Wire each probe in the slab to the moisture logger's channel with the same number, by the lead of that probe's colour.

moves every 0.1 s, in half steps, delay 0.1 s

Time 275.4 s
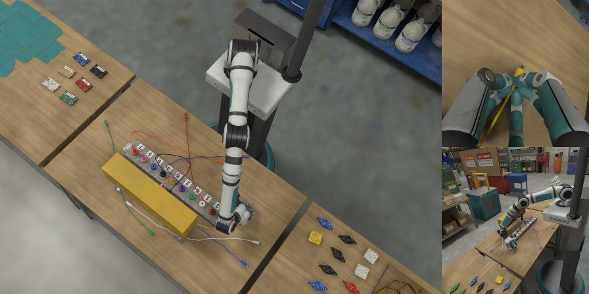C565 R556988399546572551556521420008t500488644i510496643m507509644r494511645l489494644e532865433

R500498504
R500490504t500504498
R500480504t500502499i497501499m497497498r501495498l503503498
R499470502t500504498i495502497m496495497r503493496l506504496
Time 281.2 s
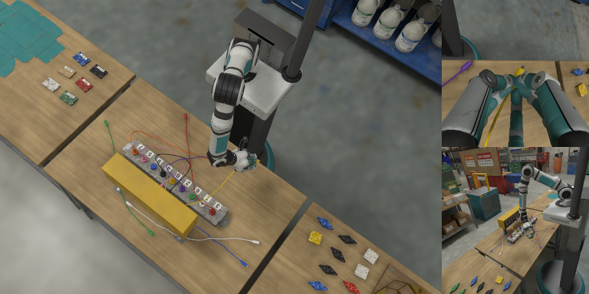C565 R558952443568570523509523403007t500488645i509497644m506508645r494511645l489495645e520808446

R492600509
R488586505
R489568503
R492550502
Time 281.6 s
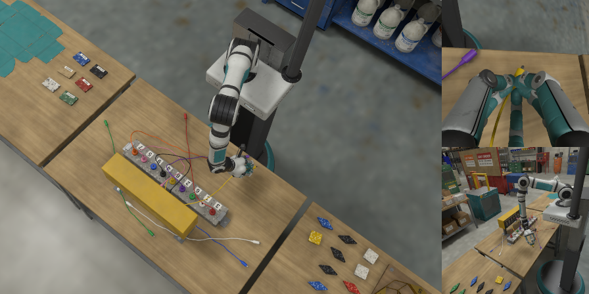C565 R557974444566571523509523403007t500489645i509497644m506508645r494511645l489495646e517827438

R495532501
R495520501
R496516502
R498518503
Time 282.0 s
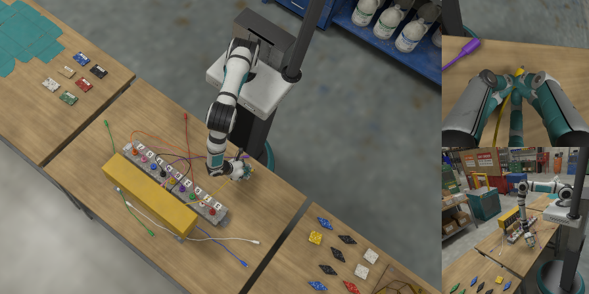C565 R556982444566571523509522403007t500489645i509497644m506508645r494511645l489495646e516835437

R499516502
R499512502
R499506502
hold
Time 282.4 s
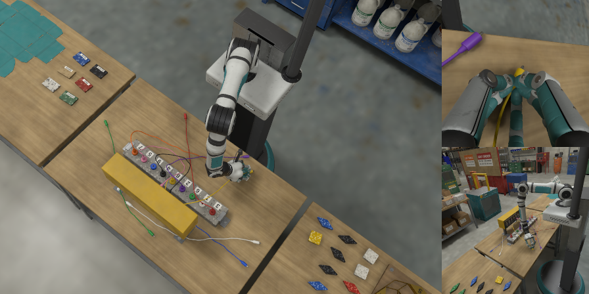C565 R556986444566572523509522403007t500489645i509497644m506508645r494511645l489495646e516839436

R501498503
hold
hold
R501480514498494499500
R501462526498488499500
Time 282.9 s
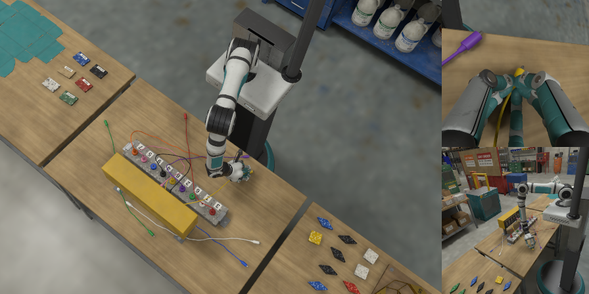C565 R556986444566572522509522403007t500489645i509497644m506508645r494511645l489495646e516839436

R501454531498484499500
R504456533499484497500
R509468536499488497500
R516482540500492500500
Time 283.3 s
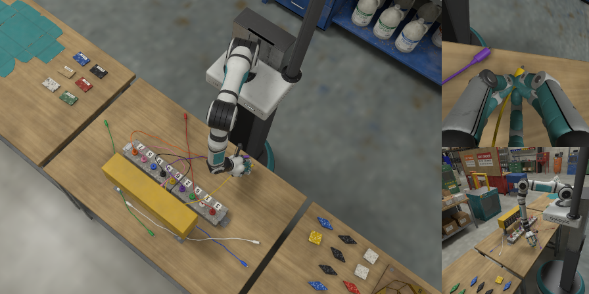C565 R556978450564571528519521404007t500489645i509497644m506508645r494511645l489495646e517831437

R520490542500494500500
R520492542500496500500
R520492542500496500500
R520490542500494500500
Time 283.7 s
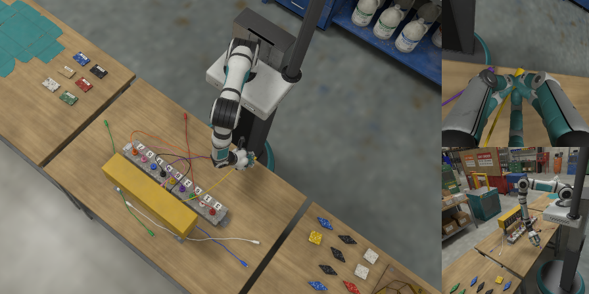C565 R560975458563571531523521405007t500489645i509497644m506508645r494511645l489495646e520829437

R521490540
R521490540500496500500
R520490542500494500500
R519490543
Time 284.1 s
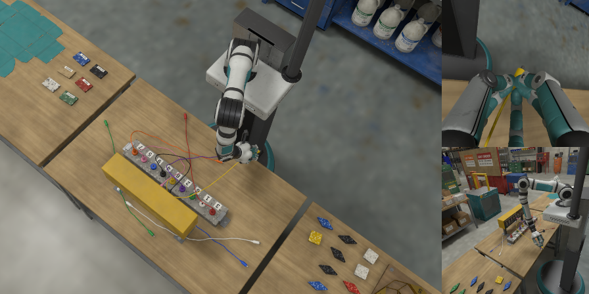C565 R564973466562571533526521406007t500489645i509497644m506508645r494511645l489495646e524827437

R518492541500496500500
R517492538501496498500
R513494526501496498500
hold
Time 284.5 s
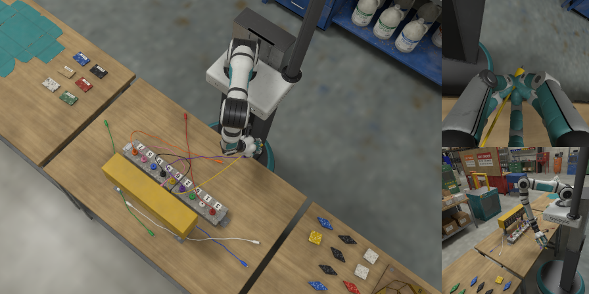C565 R568972474561571535529521407007t500489645i509497644m506508645r494511645l489495646e528827436

R500498504
hold
hold
hold
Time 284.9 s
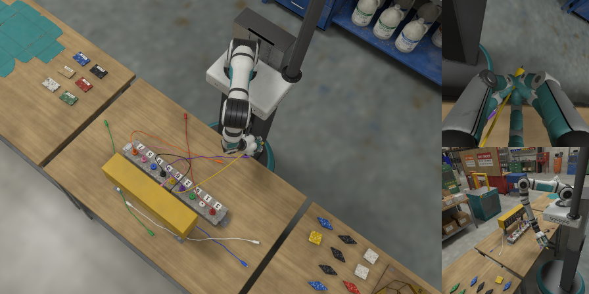C565 R569971475561571536530521407007t500489645i509497644m506508645r494511645l489495646e528827436

R497508477500506500500
R493518449499512502500
R490524438499514502500
R492524439500514500500
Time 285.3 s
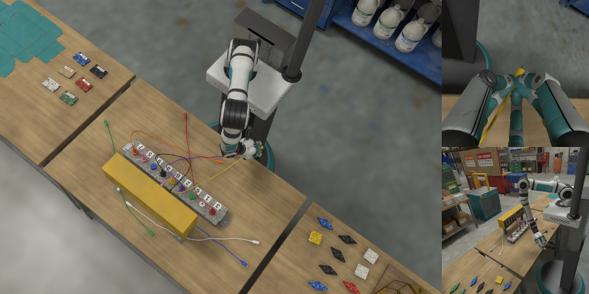C565 R568974468562571533525521406007t500489645i509497644m506508645r494511645l489495646e527828436

R492522439500514500500
R492522439499514502500
R492522439499514502500
R493524445500514500500
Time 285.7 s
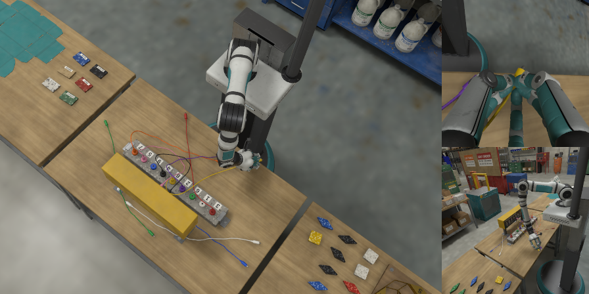C565 R566979455564572527515522404007t500489645i509497644m506508645r494511645l489495645e525832435

R494526466
R497526489
R499520502
R500512504i494502497l507504495
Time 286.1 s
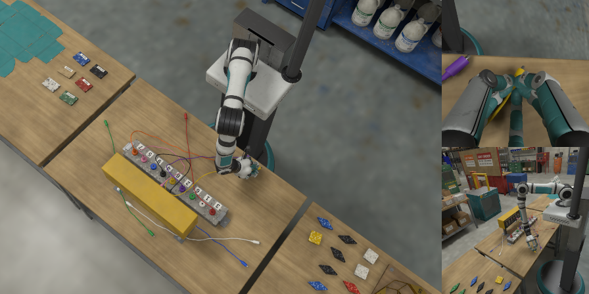C565 R565985448566571524511522403007t500489645i509497644m506508645r494511645l489495645e524838434

R504500505t500498499i501500499m500499498r500497497l501502497
R509492505t500487501i513496502m507510501r492507500l489498500
Rt500481502i521494503m512517502r487514502l481496502
R502494504t500483502m512516503r487515502l481496502
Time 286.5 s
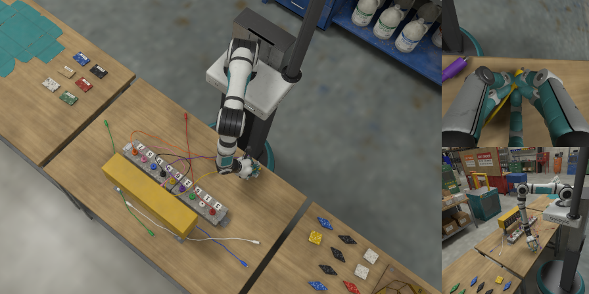C565 R567985449566571524511522403018t500481645i515495645m509512645r491514645l484494645e525839434

Ri512496501m508511501r492511501
Rr497505500l495499500
Rm501502500
Rl498499501
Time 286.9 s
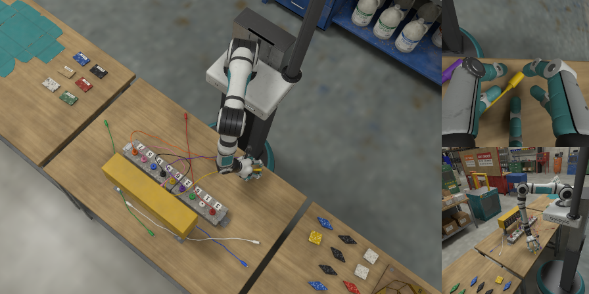C565 R567985449566572523511522403048t500468647i531490647m519526646r482526646l470490646e525838434

Rr498502501
R499496502l497499501
R499492502
R501486503
R500476504r500499500l500501500
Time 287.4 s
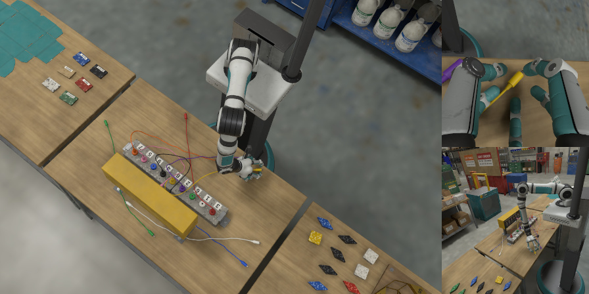C565 R567984449566572524511522403050t500468647i531490647m519526647r480527647l468489647e525837434

R500470504
R499480502
R499492502l501500500
hold
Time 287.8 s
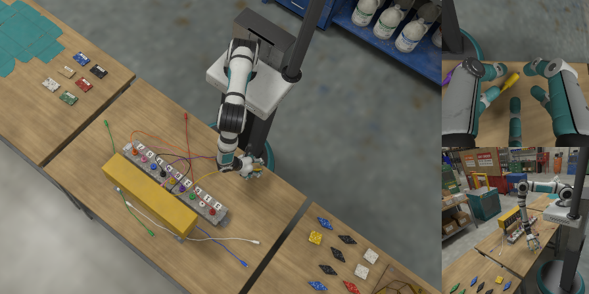C565 R567980449566572523511522403049t500468647i531490647m519526647r481526647l468490647e525833435

R501498503
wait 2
R488468500499508502500t500504500i497501500m498497500r503497500l504501500
R474440496499520502500t500506500i494502500m496494500r505494500l505502500
R460436493502540501500t500506500i491503500m497496500r503496500l506502500
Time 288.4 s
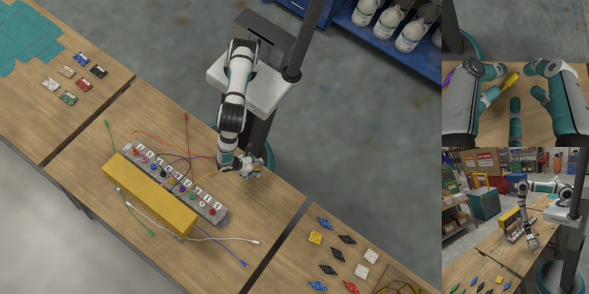C565 R566977449566572522509522403048t500468647i530490647m519526647r481526647l470490647e524830436

R451450492505556499500t500506500i495502500m497496500r503495500l506502500
R445462491505564499500t500505500i495502500m497496500r503496500l506502500
R443470490507566500500t500503498i496501498m497496498r503496498l505501498
R443476487506566501500t500507497i491503496m494492496r506492496l509503496
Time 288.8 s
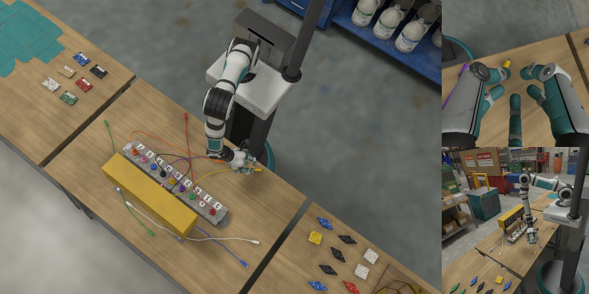C565 R556966446570572499473524407033t500476647i523492647m515521647r485520647l477493647e511820443

R443478487507564504500t500501500i501500500m500499500r501500500l501500500
R438478487506564506500t500502500i498501499m498498499r502498499l503501499
R435478488505564507500t500503499i495502498m497496498r503496498l506502498
R434478487505564512500t500498501i502499501m501501501r499502501l498499501
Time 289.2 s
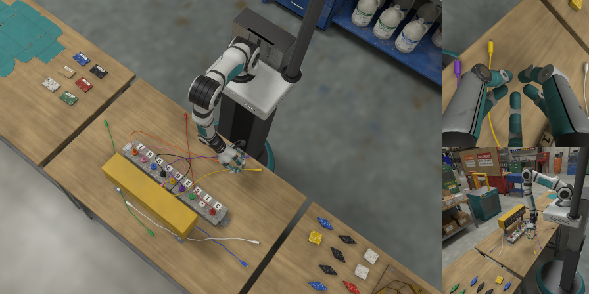C565 R543962442560574471433528431024t500480646i519494645m512516645r489516645l481494645e500814451

R431478483504564516500i503499502
R427478483505564519500
R425478482503562523500
R422478482501560526500
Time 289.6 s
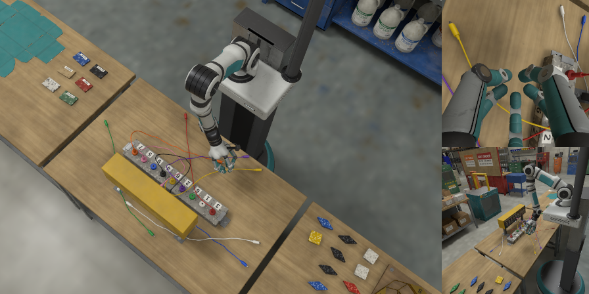C565 R528957437533580451407521471027t500478647i520494646m512517646r488517646l480493646e499806456

R419478485502560529500
R415480487501560531500
R416482493502560532500
R416482497502560532500
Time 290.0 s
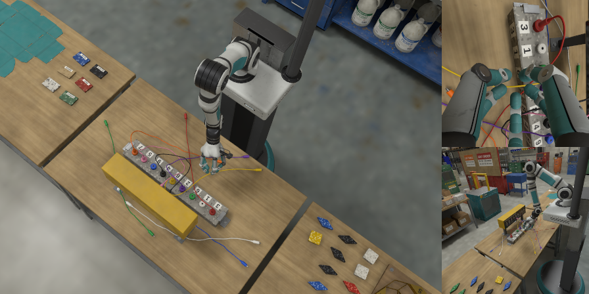C565 R509953434494584446401502514028t500478647i520493646m513517646r488518646l480493646e507800456

R418482501501560531500
R419486508501560531500
R421488516500562528500
R427492522499562525500
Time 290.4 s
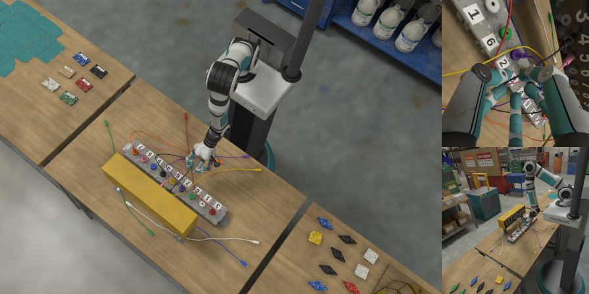C565 R490950434455579459418482555028t500478647i520493646m513517646r488518646l480493646e516799453

R432494529500564523500
R437496537501564519500
R443498541498564515500
R445500542496566514500
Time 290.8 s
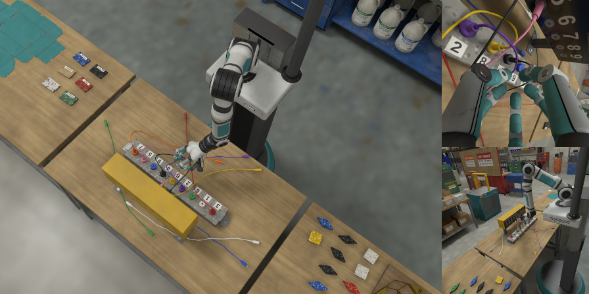C565 R475948441430570486455471584028t500478647i520493646m513517646r488518646l480493646e518803450

R447500543496566511500
R449500544494566510500
R450500545492566509500
R452500546490566506500
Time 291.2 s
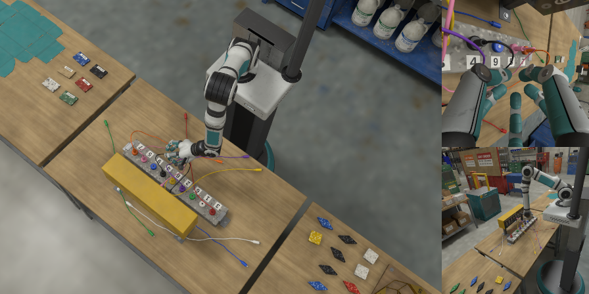C565 R463948451426564519501473596028t500478647i520493646m513517646r488518646l480493646e513807449

R454498547489564503500
R455498553489564503500
R456498555489564503500
R451500564487564502500
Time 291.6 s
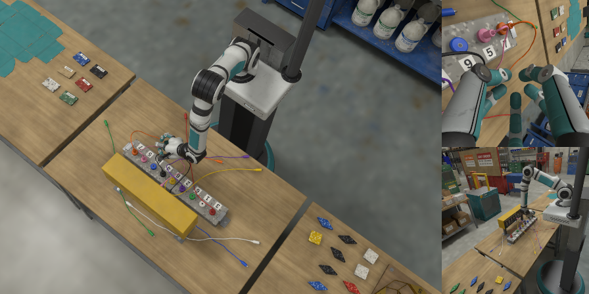C565 R454948462440564547547480586028t500478647i520493646m513517646r488518646l480493646e502809453

R442502571487562502500
R419510575488552505500
R394520574489542510500
R379528564490536513500
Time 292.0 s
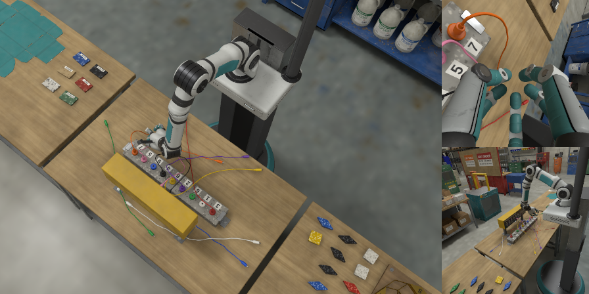C565 R441950477463569563580488559028t500478647i520493646m513517646r488518646l480493646e486810462

R373532551489530515500
R370534540487526518500
R370538532486522520500
R371542531488518521500
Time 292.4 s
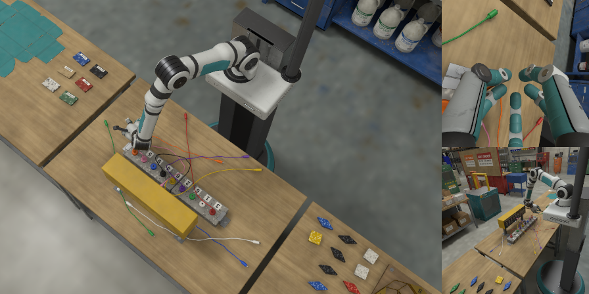C565 R415957488473571565592501538028t500478647i520493646m513517646r488518646l480493646e470821474

R376548529490516522500
R393560528491514520500
R417566528493510517500
R451556520496504511500
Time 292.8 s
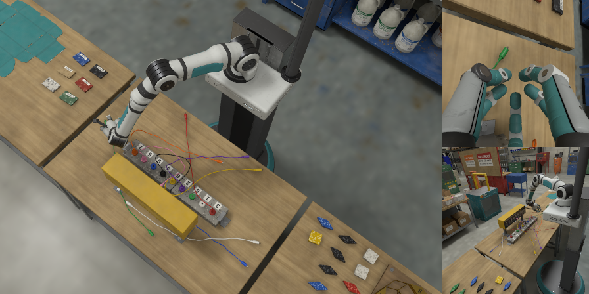C565 R389967495472572564596516524028t500478647i520493646m513517646r488518646l480493646e460840482

R480540511499500506500
R495526504
R501518503499500502500
hold
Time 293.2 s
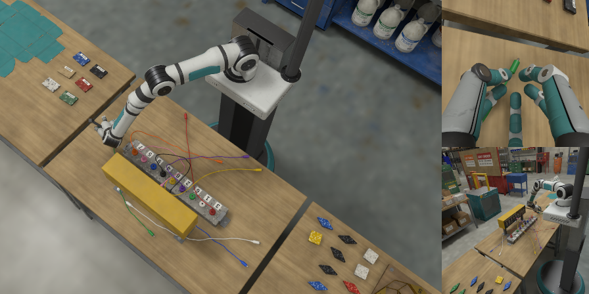C565 R382977498471572563596521521028t500478647i520493646m513517646r488518646l480493646e458852484

hold
hold
hold
hold
hold
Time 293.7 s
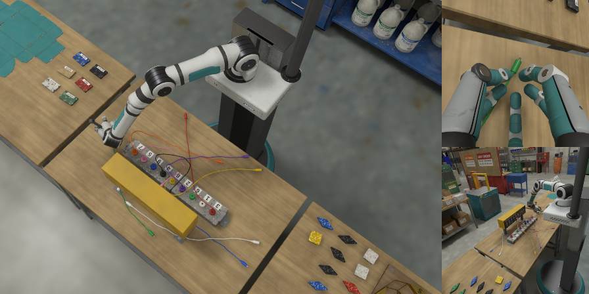C565 R382978498470572563596521520028t500478647i520493646m513517646r488518646l480493646e458853485

R503498499
R504498498
hold
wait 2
R497506517
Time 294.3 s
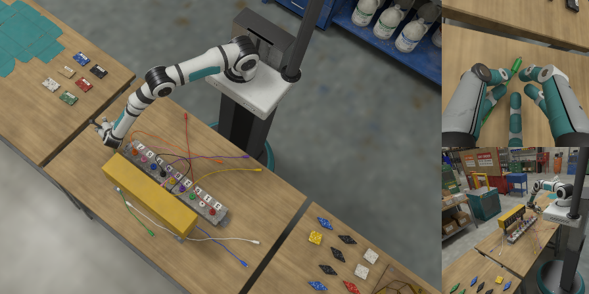C565 R382978498470572563595521521028t500478647i520493646m513517646r488518646l480493646e458853484

R490514529
R486518536
R487518534
R492520525
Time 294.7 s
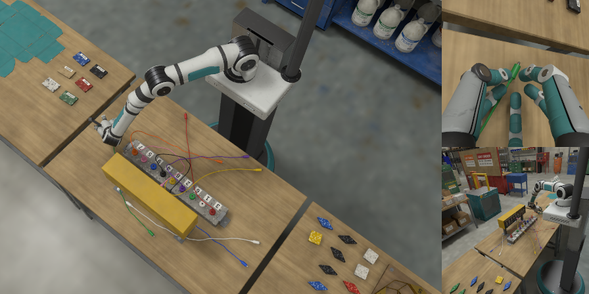C565 R380981503470572563596521521028t500478647i520493646m513517646r488518646l480493646e457856487

R496520514
R500518507
R501512503
R502506501
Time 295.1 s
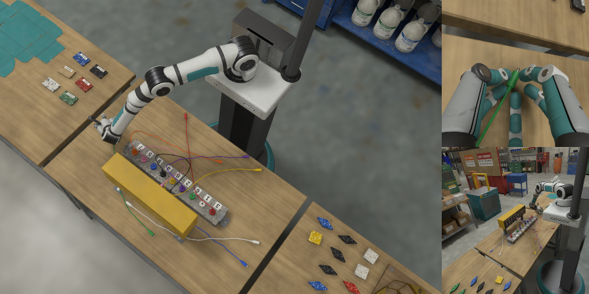C565 R379986506471572563596521520028t500478647i520493646m513517646r488518646l480493646e456860489

R502502501t500502500i499500501m499500501r499499501l500501501
R502502501t500505500i496501501m498497501r501497501l503502501
R503504499t500505500m497496500r501497501
R504504498t500505500i494502500m497495500r501496501l503502501
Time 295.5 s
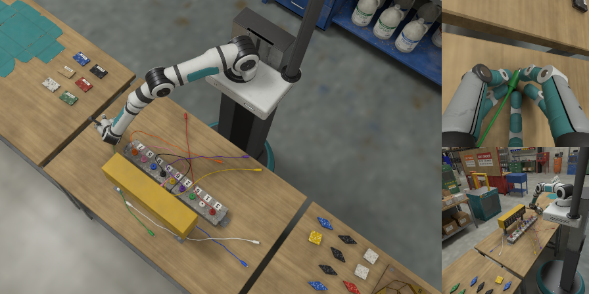C565 R379987506470572563596521520025t500480647i520494647m512517647r490516646l482493646e456862489

R504504498t500501500i498501499m499498499r499499500l500501500
Rt500504498i494502497m496495497r501496498l504503498
R504504500t500506496i490503494m494492494r503493495l507504495
Rt500506497r503492496l507504496
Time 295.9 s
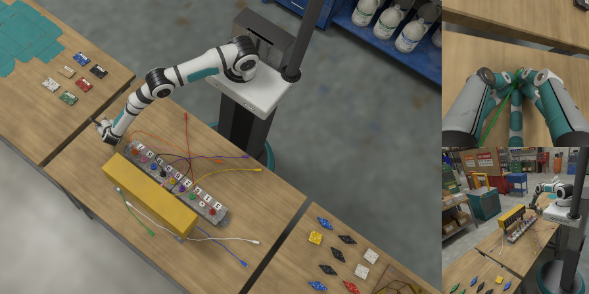C565 R379987506470572563595521520015t500484646i515495646m509512646r493513645l487494646e457863489

Rt500505497i493502496m496494496l507504496
R502500501t500504498
R502498501r502494497
R502490501m497496498
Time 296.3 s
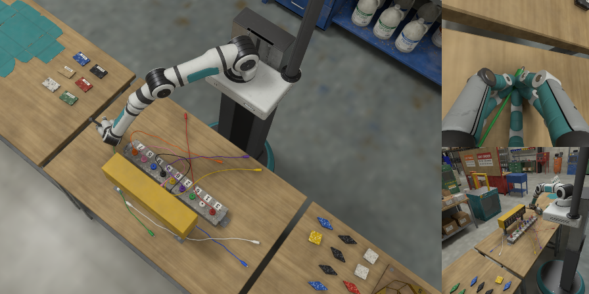C565 R379988506470572563596521520008t500488644i510496644m507509643r495511644l489494644e457863489

R502480501t500501499i498501499m498499499r500496498l503503498
R502472501t500503499i496502498m497497498r501494497l505504497
R502468501i495502497m497496497
R502468501t500504498r502493496l506504496
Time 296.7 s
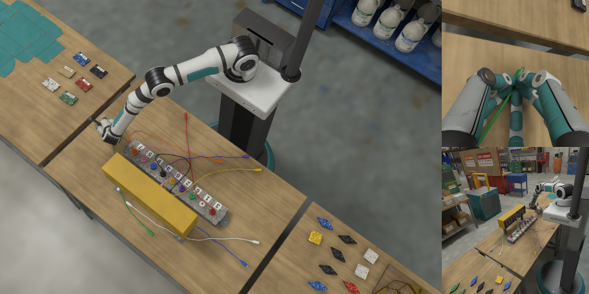C565 R379985506470572563595521521009t500487644i510496644m507509644r494512644l489494644e456859489

R502466501t500504498m497495497
R502470501i495502497
R502476501
hold
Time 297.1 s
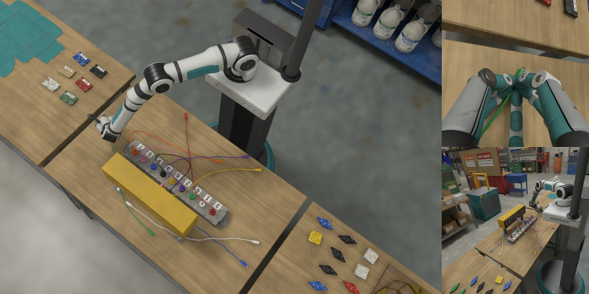C565 R379979506470572563595522521008t500488645i509496644m506509643r494512644l489495644e456853489

hold
R502498501
hold
hold
hold
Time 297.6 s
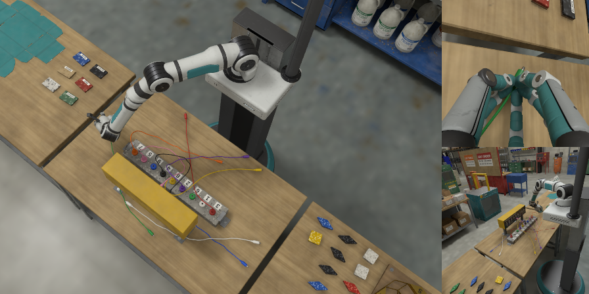C565 R379977506470572563596521520008t500488645i509496644m506509644r494512644l489495644e456852489

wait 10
R502466501
R498432499500498500500
R488406488501494503500
R480400479502490504500
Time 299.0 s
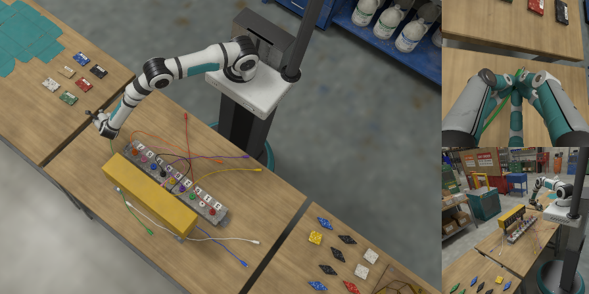C565 R378968505469572563595522522008t500488645i509496644m506509644r494512644l489495644e456845489

R462402462500486507500
R448412451501484510500
R439418446503482511500
R437420445502482513500
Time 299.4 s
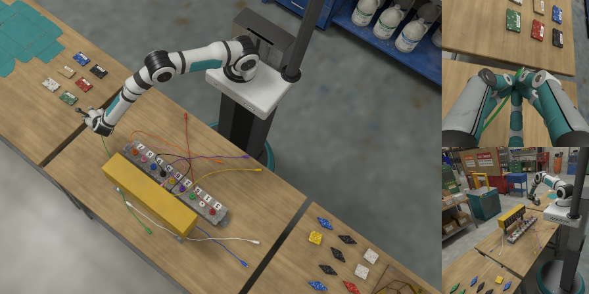C565 R369949496459569560591527532008t500488645i509496644m506509644r494512644l489495644e459832487

R438418447502484513500
R439416450502484513500
R440412456504484514500
R443408462503486515500
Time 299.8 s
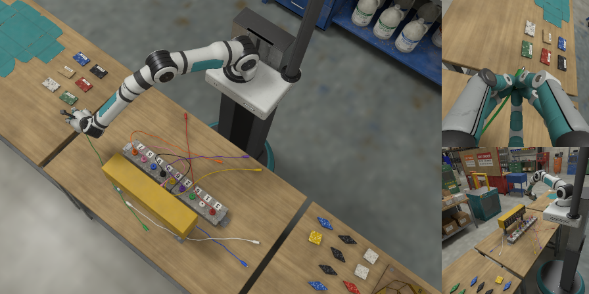C565 R354931485446564555584534543008t500488645i509496644m506509644r494512644l489495644e461829485

R450402478505488515500
R458398496507488511500
R476396525510492506500
R497404552512494500500
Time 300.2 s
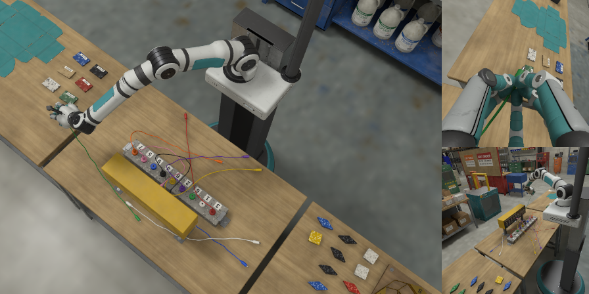C565 R344911481436556552576539552008t500488645i509496644m506509644r494512644l489495644e463823485

R519426578515496495500
R536446593518498490500
R548462600520500486500
R552470600519500483500
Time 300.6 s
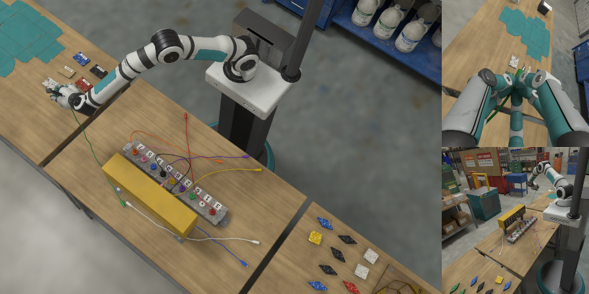C565 R348896498437553557576528558008t500488645i509496644m506509644r494512644l489495644e467808492

R557480601520500482500
R559486602520500482500
R561490601518500481500
R561492601518500481500
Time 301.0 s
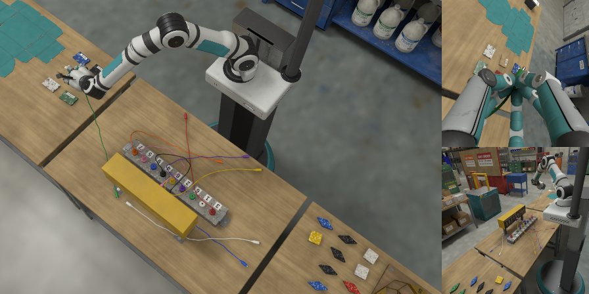C565 R360893520444552564578510561008t500488645i509496644m506509644r494512644l489495644e472797501

R562496599518500481500
R563498597517500480500
R563498597517502480500
R564500600517502480500
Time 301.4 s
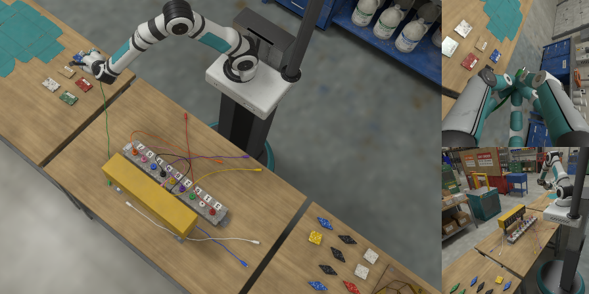C565 R373892541451552570578490562008t500488645i509496644m506509644r494512644l489495644e476790509

R564502600517502480500
R563502597515502479500
R564502596513504478500
R565502598512504479500
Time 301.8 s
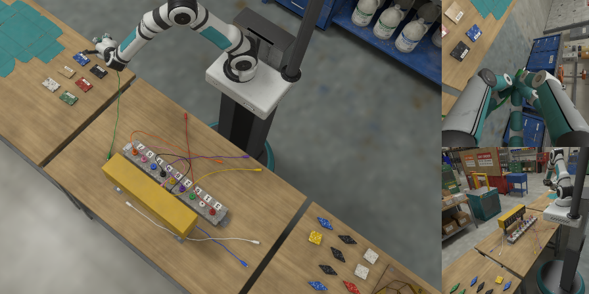C565 R386893562460551576575471559008t500488645i509496644m506509644r494512644l489495644e480786517

R567504600512504479500
R566504597512504479500
R564502596512504479500
R566502597511504481500
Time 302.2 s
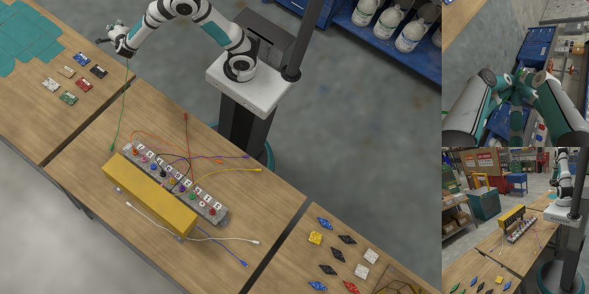C565 R400894583469549581571455554008t500488645i509496644m506509644r494512644l489494644e482783525

R567504595509506480500
R567504595509506480500
R567504595509506480500
R568504593509506480500
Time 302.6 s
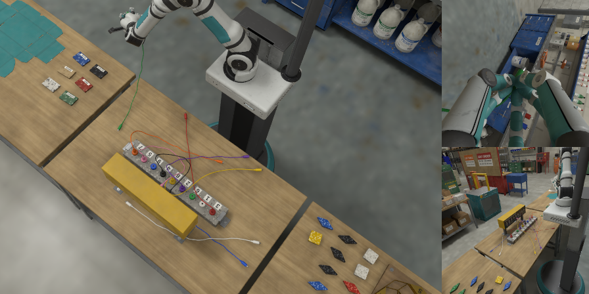C565 R414895604479547586565441548008t500488645i509496644m506509644r494512644l489494644e485783534

R569504592507506481500
R569504592507508481500
R572502591507508481500
R573502589507506481500
